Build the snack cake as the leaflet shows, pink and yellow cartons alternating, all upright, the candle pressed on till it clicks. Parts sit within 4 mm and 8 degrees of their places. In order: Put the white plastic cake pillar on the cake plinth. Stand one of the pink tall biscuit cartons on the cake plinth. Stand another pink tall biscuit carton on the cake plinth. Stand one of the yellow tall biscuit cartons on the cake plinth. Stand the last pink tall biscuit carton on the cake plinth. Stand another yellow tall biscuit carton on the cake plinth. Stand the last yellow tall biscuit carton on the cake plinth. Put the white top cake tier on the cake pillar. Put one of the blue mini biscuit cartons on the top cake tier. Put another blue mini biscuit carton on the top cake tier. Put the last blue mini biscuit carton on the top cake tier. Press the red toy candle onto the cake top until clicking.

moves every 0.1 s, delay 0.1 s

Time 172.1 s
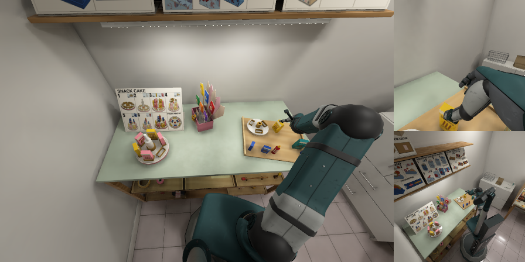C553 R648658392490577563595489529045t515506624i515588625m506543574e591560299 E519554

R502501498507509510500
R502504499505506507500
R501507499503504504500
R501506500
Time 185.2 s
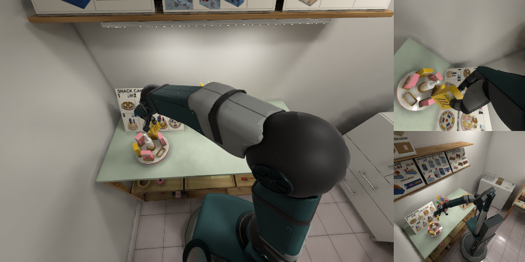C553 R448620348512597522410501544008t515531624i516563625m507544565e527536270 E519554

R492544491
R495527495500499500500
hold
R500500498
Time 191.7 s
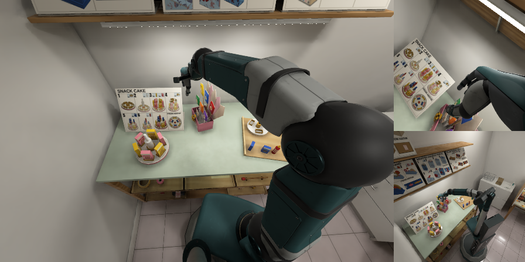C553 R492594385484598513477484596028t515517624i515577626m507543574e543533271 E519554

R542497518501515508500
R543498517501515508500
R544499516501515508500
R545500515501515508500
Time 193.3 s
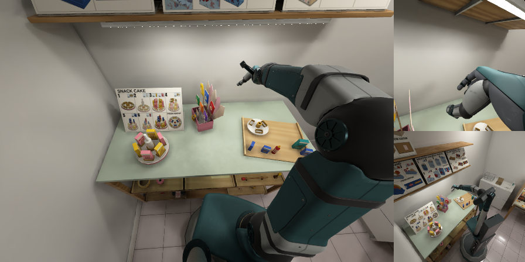C553 R566597404464579549568486572028t515517624i515577626m506543574e556533273 E519554

R550519495505515508500
R549522494505514508500
R547526493505514508500
R545531492505513507500
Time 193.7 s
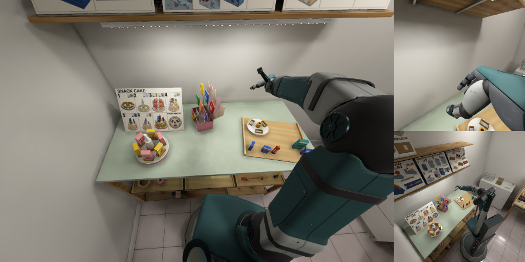C553 R586606403466571562583491555028t515517624i515577626m506543574e561535276 E519554

R540536492505511506500
R535541492504510505500
R527545493503508504500
R521549495503506503500
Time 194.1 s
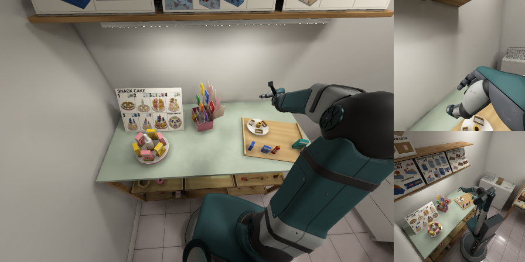C553 R601621400471563572591496541028t515517624i515577626m506543574e567540284 E519554

R516551496502504502500
R514551496502504502500
R512552496502503502500
R510549496501503501500
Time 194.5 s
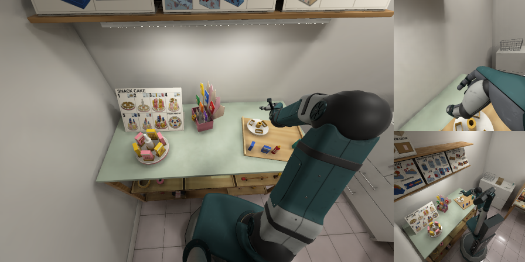C553 R608643399473560576594499535028t515517624i515577626m506543574e574549296 E519554

R507530497501502501500
R504510498
hold
hold
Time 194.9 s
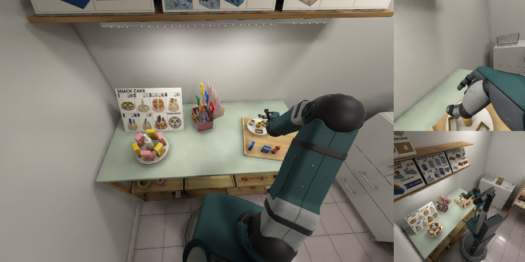C553 R610654398474559577595499532028t515517624i515577626m507543574e577553301 E519554

R504518500500501500500
R507535499500502501500
R506536499
R503525498
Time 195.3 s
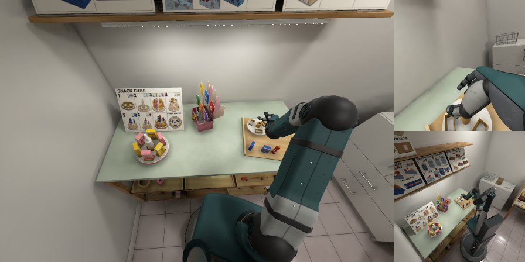C553 R612663397475558577595500531028t515517624i515577626m506543574e580560306 E519554

R501512498
R501504499
hold
hold
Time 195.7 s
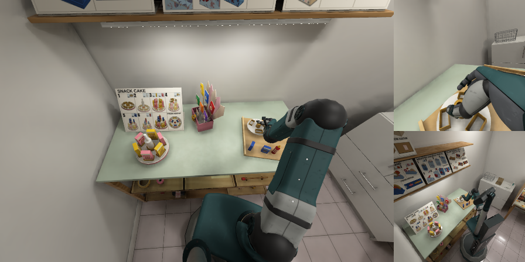C553 R612668397475558577595500531028t515517624i515577626m506543574e581563307 E519554

hold
R500505500501500500500
R501512499501501501500
R501518499
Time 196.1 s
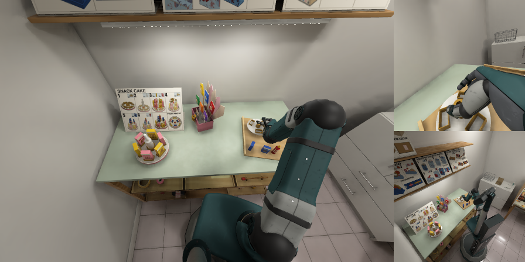C553 R613670397475558578595500530028t515517624i515577626m506543574e581564309 E519554

R500521499
R500518500
R500512500
R500506500
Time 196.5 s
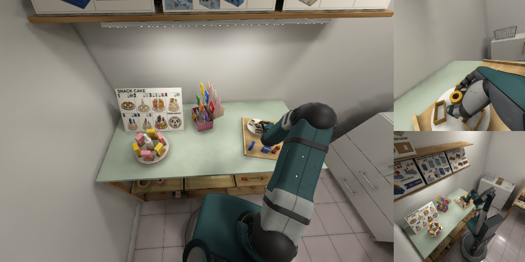C553 R612677397475557578595500530028t515517624i515577626m506543574e583570312 E519554

hold
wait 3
Rt500505500i500495500
hold
Rt500505500i500495500
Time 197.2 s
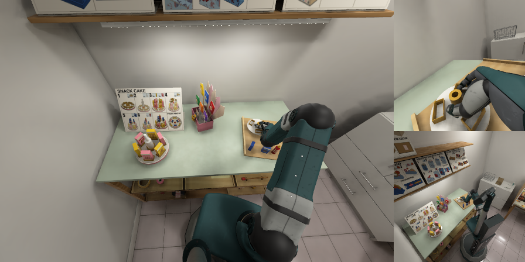C553 R613678397475557578595500530023t515520624i515573626m507543574e583570312 E519554

Rt500504500i500495500
Rt500504500i500495500
Rt500504500i500495500
Rt500504500i500499500
